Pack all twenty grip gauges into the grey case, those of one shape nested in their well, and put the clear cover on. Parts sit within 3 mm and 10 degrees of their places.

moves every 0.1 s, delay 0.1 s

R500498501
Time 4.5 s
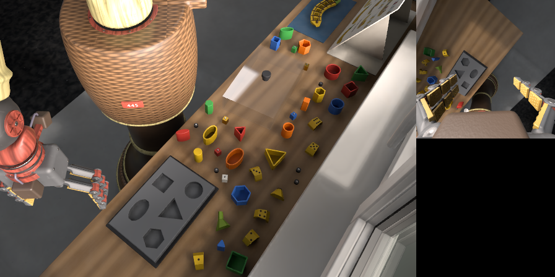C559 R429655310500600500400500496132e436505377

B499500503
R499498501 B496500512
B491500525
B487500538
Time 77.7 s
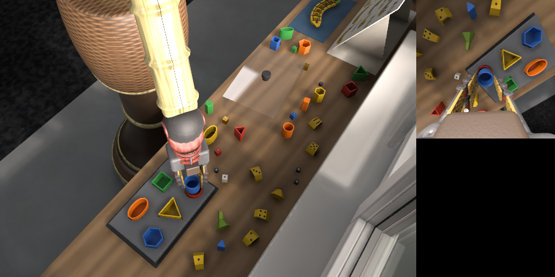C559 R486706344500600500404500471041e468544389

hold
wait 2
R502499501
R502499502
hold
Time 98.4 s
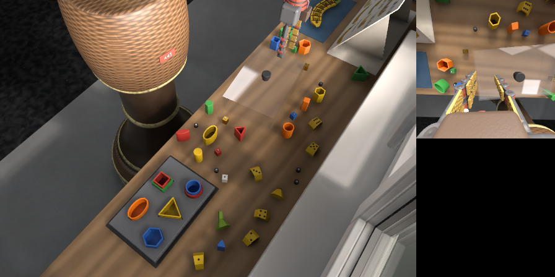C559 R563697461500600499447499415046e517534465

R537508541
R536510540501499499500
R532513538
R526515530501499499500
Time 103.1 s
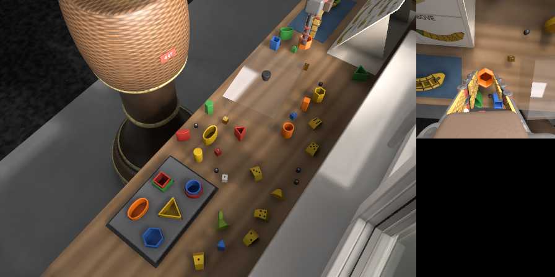C559 R586709487500600500449500414039e530553481

R480469474500503500500
R473475464500504500500
R470478459500504501500
R467482456500505501500
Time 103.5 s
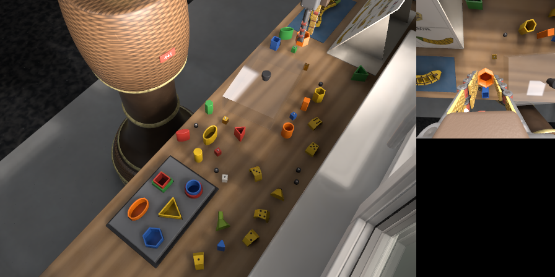C559 R578697475501600500446501416039e523540475

R467484456499505501500
R467487456499505501500
R467488455499505501500
R467489454499505500500
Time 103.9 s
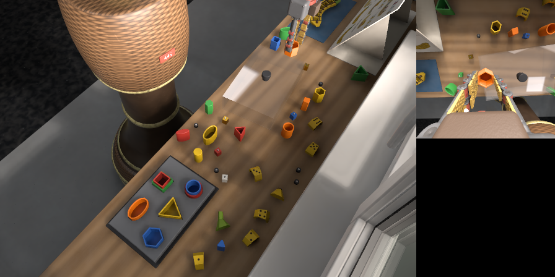C559 R565692457500600501440501420039e515531464

R466490454499504500500
R465491455499504501500
R466492454499505501500
R467493454499505501500
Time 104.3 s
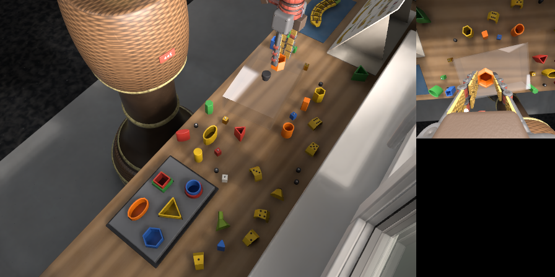C559 R552688438500600501435501424039e507526452

R467493454499505500500
R466494454499505500500
R465494454499505501500
R465496454499504501500
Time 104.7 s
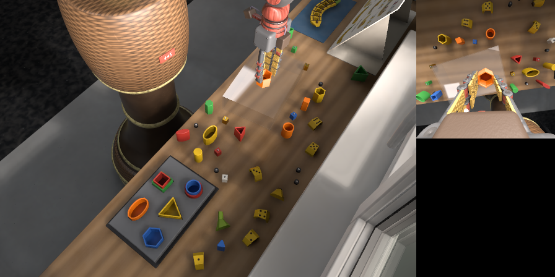C559 R538686419501600501430501429039e499522441

R467496454499504501500
R466497454499505501500
R466497453499505501500
R466497453499505500500
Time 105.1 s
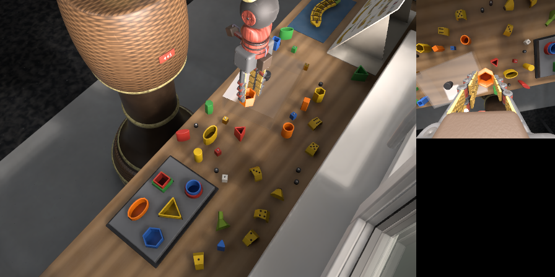C559 R525685400500600501425501434039e490521430

R466498453499505500500
R466499453499505501500
R466500453499505501500
R467500453499505501500
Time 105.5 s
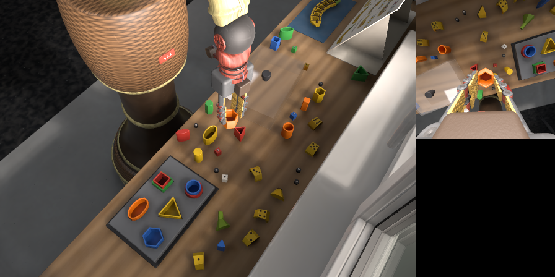C559 R511685381500600501421501439039e481522419

R466500453499505500500
R466501453499505501500
R466502454499505501500
R467503454499504501500
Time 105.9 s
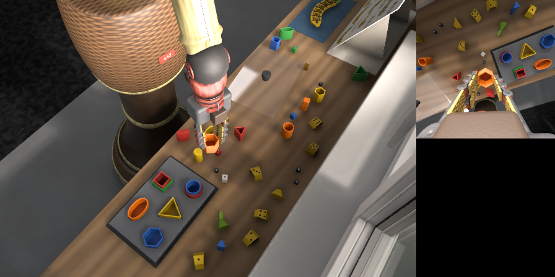C559 R498685362500600501417501445039e473525408

R467504453499504500500
R466505453499505500500
R466506453499505501500
R467506454499505501500
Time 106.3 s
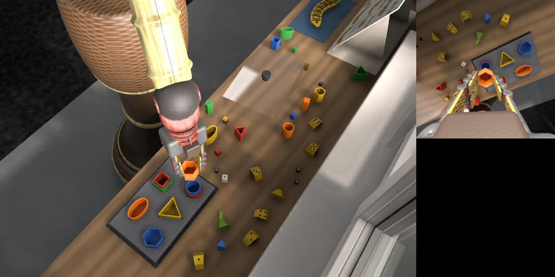C559 R484688342501600501413501450039e464530397

R468508455499505501500
R468510455499505500500
R469512456499504500500
R471516459499504501500
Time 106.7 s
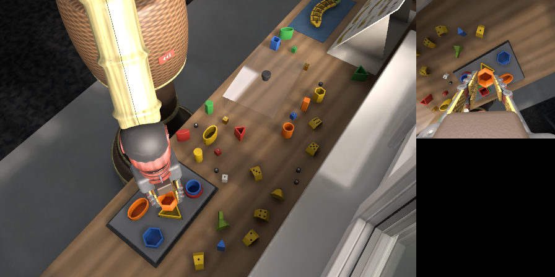C559 R471692324501600501410501457039e456538387

R474519464499504501500
R481520474
R489519485498501500500
R495517495
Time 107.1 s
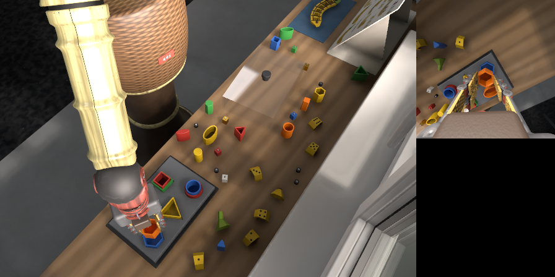C559 R461700310500600501408501460039e450550378

R499514500
R501509501
R501505501
hold
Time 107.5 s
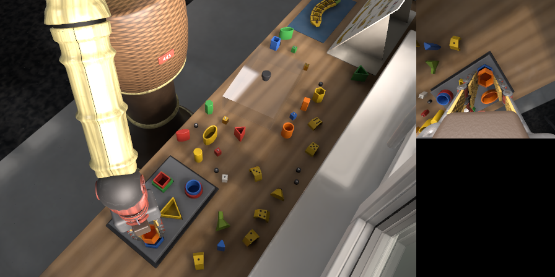C559 R460706309500600500408500461039e450555376

hold
R500498501
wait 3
R501498502
R502498503
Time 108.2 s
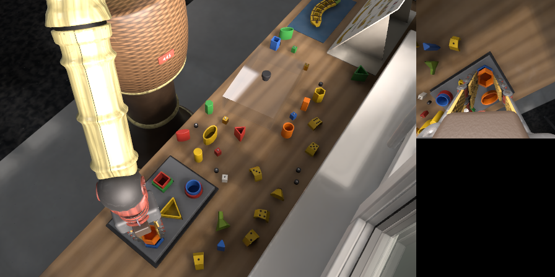C559 R461706309500600500408500461039e450556375

hold
hold
hold
hold
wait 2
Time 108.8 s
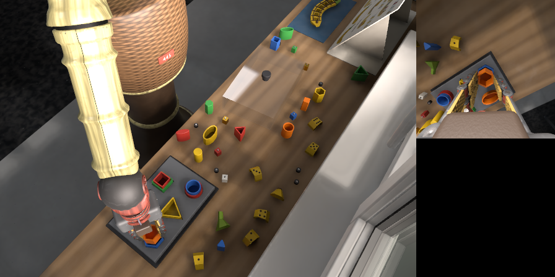C559 R461706309500600500408500461039e450556375

R500499501500501500500
R499500501
R499503501
R500505501
R500507502
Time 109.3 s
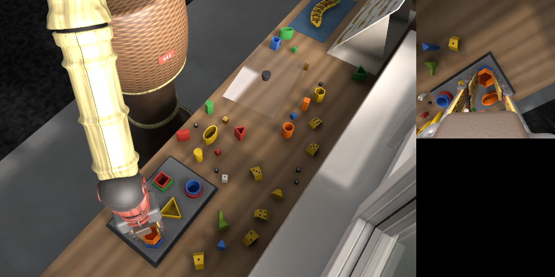C559 R461708309500600500408500461039e450557375

R500508502
R500510502
R500510501
R500507501
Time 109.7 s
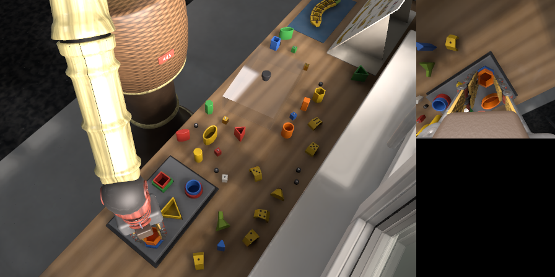C559 R461712309500600500408500461039e450560374

R500504502
hold
R500499502
hold
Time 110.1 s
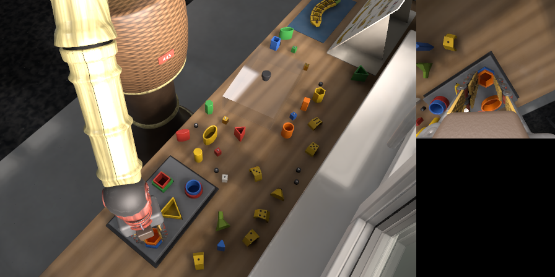C559 R461714309500600500408500461039e450562373

hold
R500498501500500500511
hold
hold
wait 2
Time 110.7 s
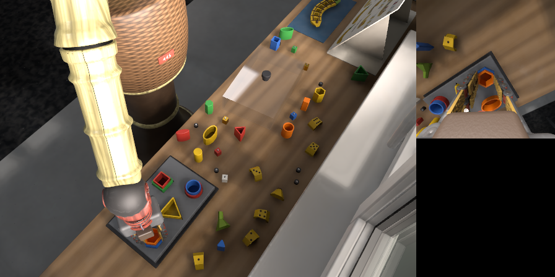C559 R461714309500600500408500461043e450562373

hold
R500493502
R501485503500501500500
R504479510500503500500
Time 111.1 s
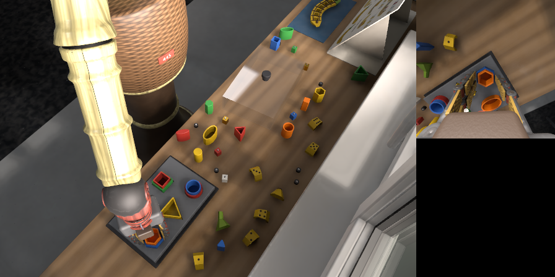C559 R461713309500600500408500461050e450562373

R509478522500507500500
R515480534500512500494
R520482543500515500500
R523486549500517500500
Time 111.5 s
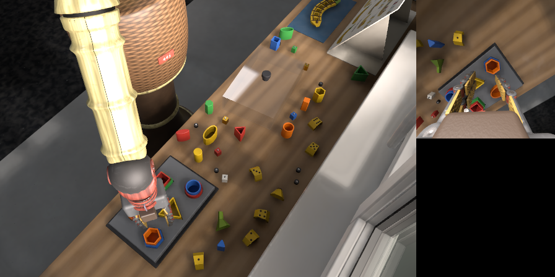C559 R465705319500600500404500473050e452552378

R523489550500518500500
R523492551501518500500
R523493551501518500500
R524494551501518500500
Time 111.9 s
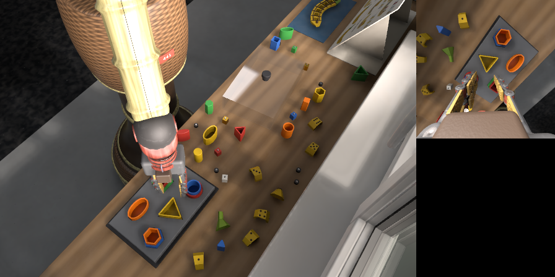C559 R475702339500600499400500498044e459542388

R524495551501518500500
R523498552501518500500
R523499551501518499500
R523501552501518499500
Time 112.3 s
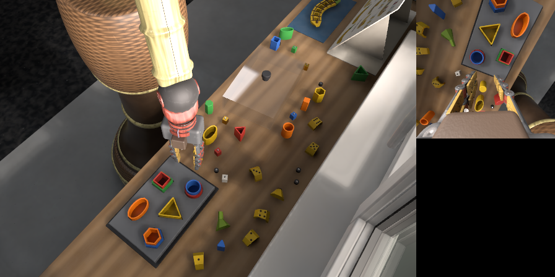C559 R485701360499600499403499524044e467536397

R523502551501518499500
R522505549501517500500
R521507546500516500500
R517511539500514499500
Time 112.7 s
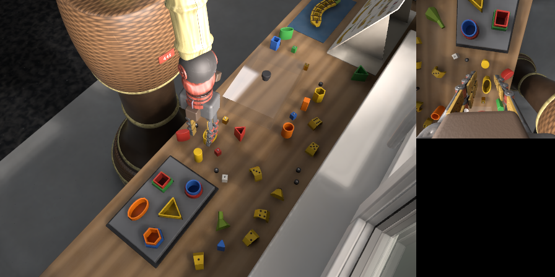C559 R494703381499600500412500547044e476533406

R512513528501510499500
R506514515501506499500
R503514505
R499512501
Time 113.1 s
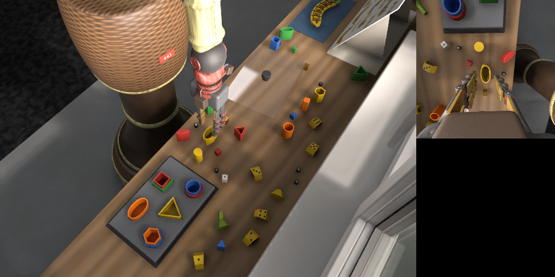C559 R499709391500600500419500558044e484537410

R499507500
R499503500
hold
hold
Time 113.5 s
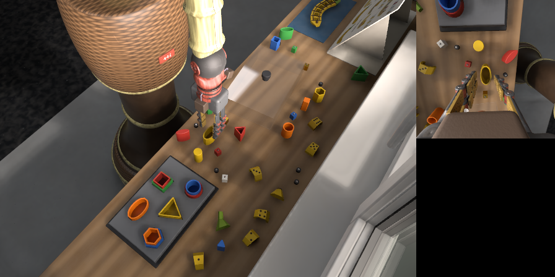C559 R499712391500600500419500558044e485540408

hold
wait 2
R498499499
hold
R498499500
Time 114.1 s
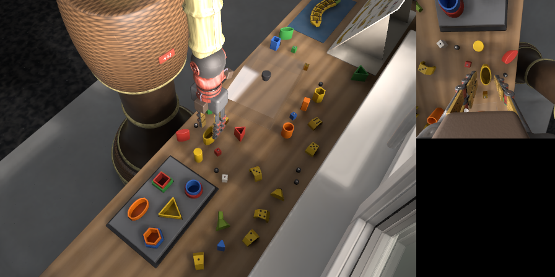C559 R499712390500600500419500558044e485541408

hold
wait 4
R499503500
R499508501
R499511501
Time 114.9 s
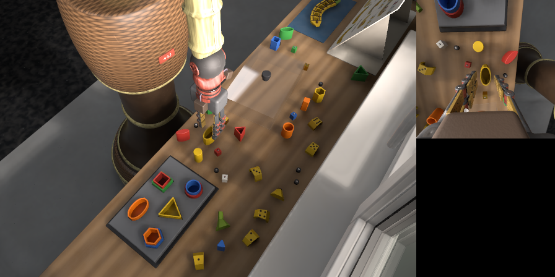C559 R499712390500600500419500558044e485541408

R499511501
R499508500
R499504500
hold
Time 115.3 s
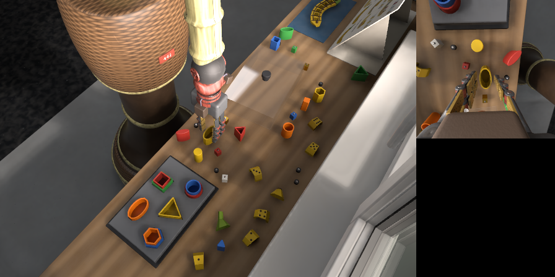C559 R499717391500600500419500558044e486545406

hold
R499499501500500500460
R499499500500499500460
R499499500500499500460
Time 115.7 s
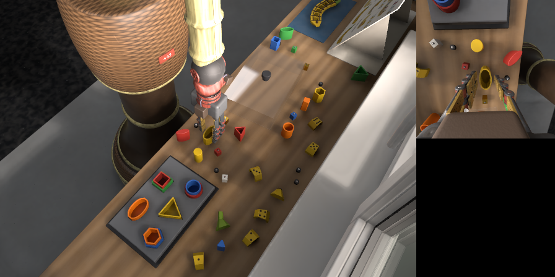C559 R499718391500600500419500558044e487546406

R499498500500500500500
hold
R499498500500500500460
R499499500500500500463
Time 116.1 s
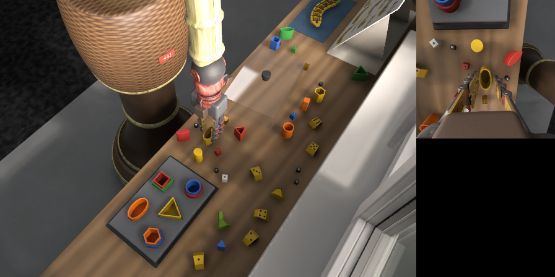C559 R499718391500600500418500558033e487546406

hold
hold
hold
R499497501
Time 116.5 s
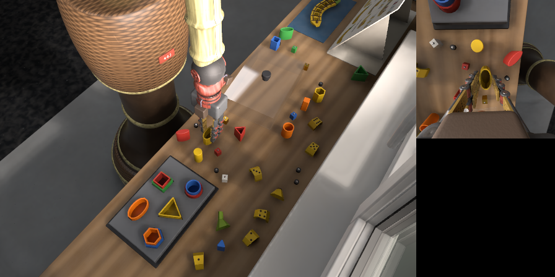C559 R499718391500600500418500558032e487546406

R499489501
R499479500
R499470499
R497465497
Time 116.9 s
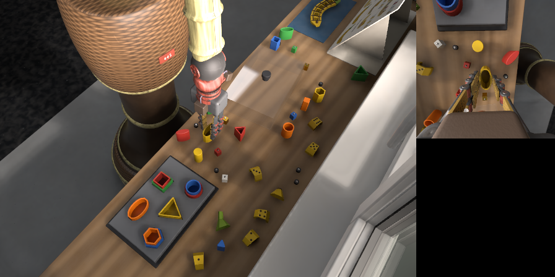C559 R499713390500600500418500558031e485542407

R489467488
R480473478
R472479466
R467483460500501500500
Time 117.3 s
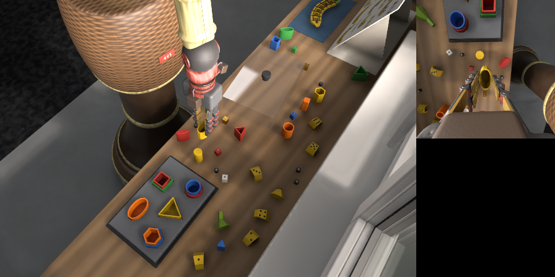C559 R494700384500600500418500558031e478532409

R464486457
R463489457
R463492457
R464494456500501501500
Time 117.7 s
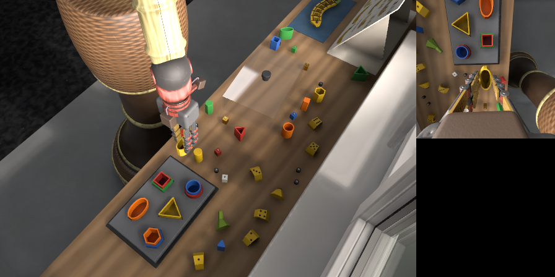C559 R479696367501600500419501558031e465529403

R464496456
R463498456
R463501457
R464504457499501501500
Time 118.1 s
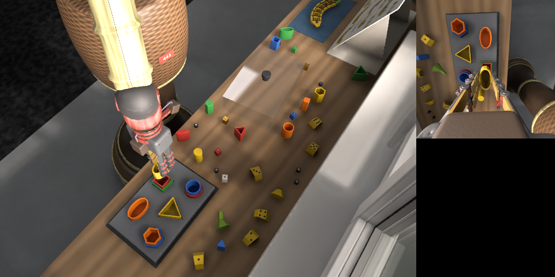C559 R464695348501600501419500559031e454532395

R466508460
R470511464
R478514473
R486516483
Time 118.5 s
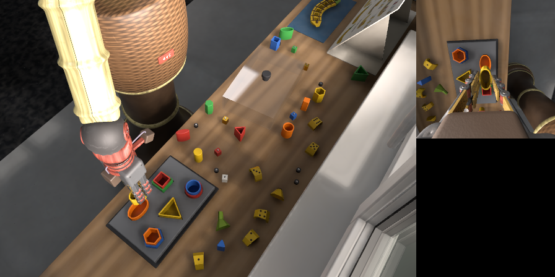C559 R451699332501600501420500560031e445539387

R493516493
R498513499
R500509502
R501505502
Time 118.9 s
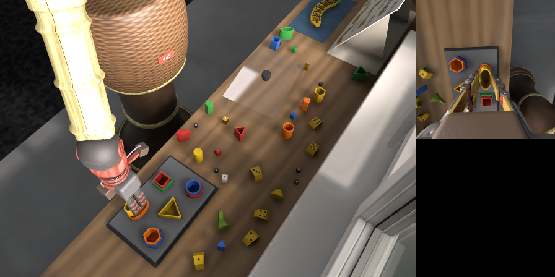C559 R448705328500600501420500560031e443546382

hold
hold
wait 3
R501498502
hold
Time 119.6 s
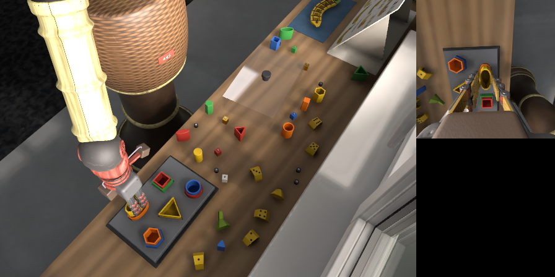C559 R448707329500600500420500560031e443547382

hold
R500498502
hold
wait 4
R500499501499501500500
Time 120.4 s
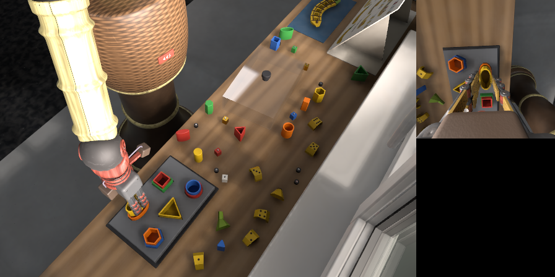C559 R449707329500600500420500560031e443547382

R500500501
R500503502
R500506502
R500508502
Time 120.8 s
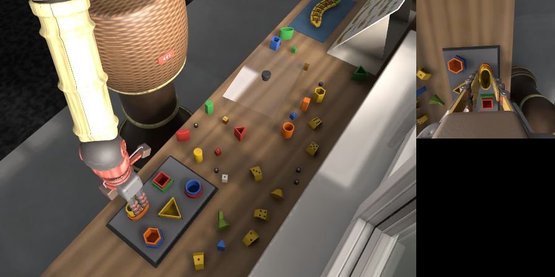C559 R449708329500600500420500561031e444547382

R500508501
R500509501
R500510501
R500508502
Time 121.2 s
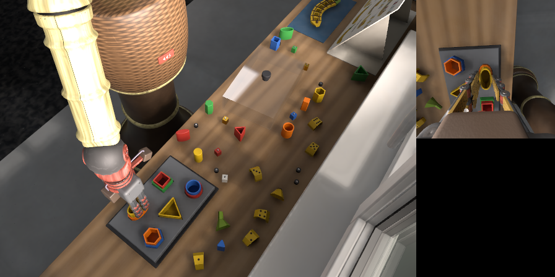C559 R449712329500600500420500561031e444551380

R500504501
hold
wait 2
R500499502500500500511
hold
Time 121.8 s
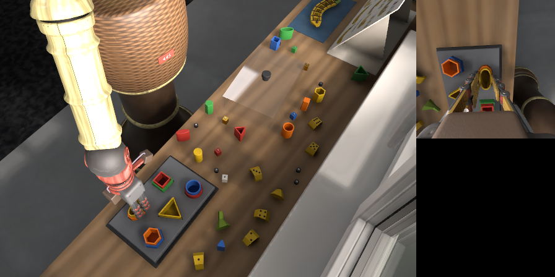C559 R449714329500600500420500561031e444553379

hold
R500498501
hold
hold
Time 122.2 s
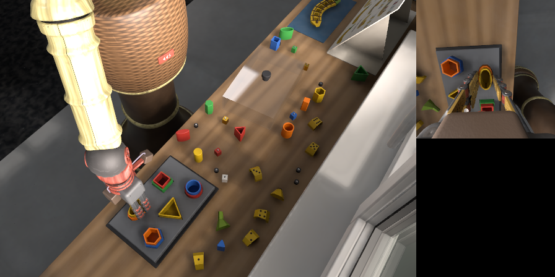C559 R449715329500600500420500561041e444553379

hold
hold
R501489502
R505481505500498500500
R516478511500492500500
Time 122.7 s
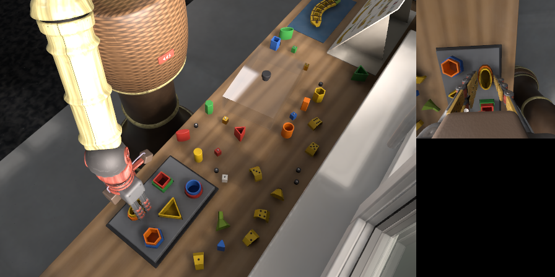C559 R449714329500600500420500561042e444552379

R527482520500487500508
R536485525500483501500
R540487527499481501500
R541489528500479500500
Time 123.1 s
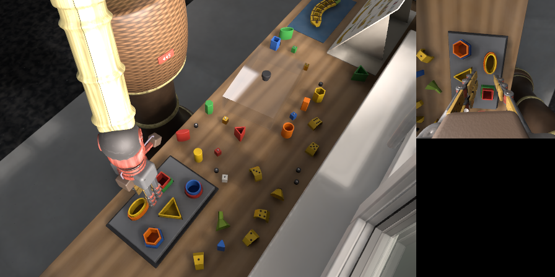C559 R458706336500600499412500547042e450545385

R541491529500479499500
R541492529500480499500
R541492529500480500500
R541493528500480500500
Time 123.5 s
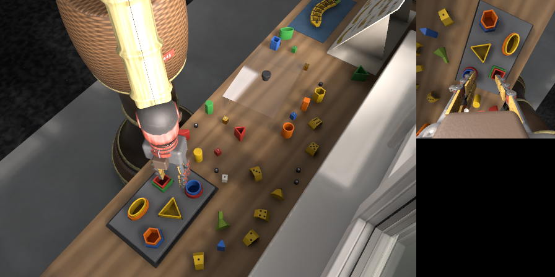C559 R476703347500600498402500519050e461539392

R541494529500480500500
R541494529500480499500
R541494528500480499500
R541495528500480499500
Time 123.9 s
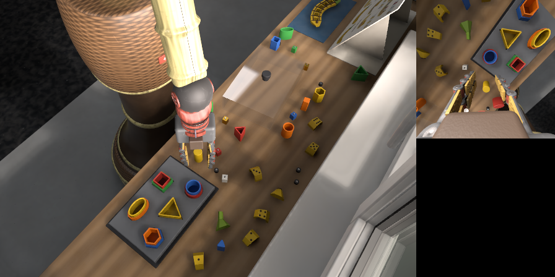C559 R493701358499600497400499490050e473536399

R541495528499479499500
R541496528500479499500
R541496528500480499500
R541496528500480499500
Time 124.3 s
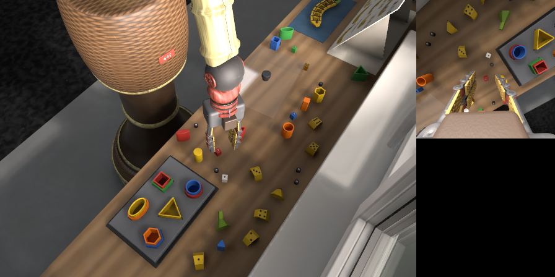C559 R510700370500600496408499462050e484535407

R541496528500480499500
R541497528500480499500
R541497527500480498500
R540497527501480498500
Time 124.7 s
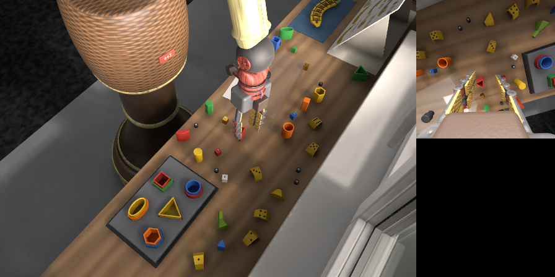C559 R527699382501600496422499437050e494535416

R540497527501480499500
R540498527500480499500
R541498527500480498500
R540498528500480498500
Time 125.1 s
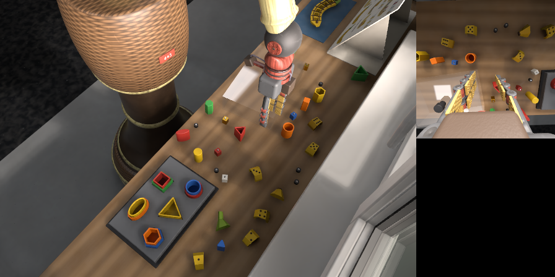C559 R544698393503600497444499417050e503536424

R540498527500479499500
R540498527501479499500
R540499527501480499500
R540499527501480498500
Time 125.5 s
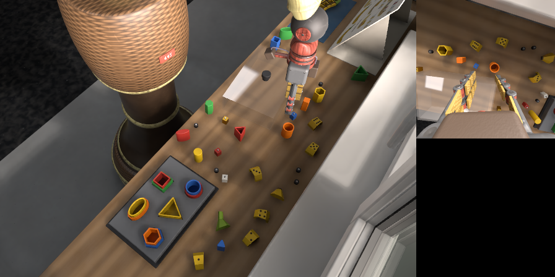C559 R561698405505600498470499405050e511539431

R540500528500480498500
R541499527500480498500
R540499528500480499500
R540500527501480499500
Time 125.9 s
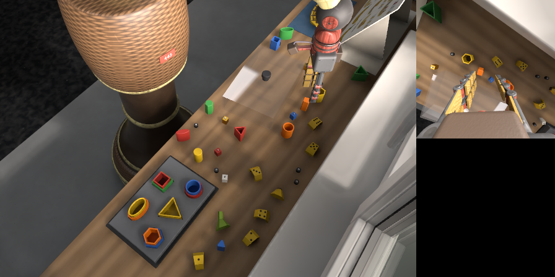C559 R579699416506600499499499400050e519543439

R541500527501480498500
R540501527501480498500
R540501528501480498500
R539502528501479499500
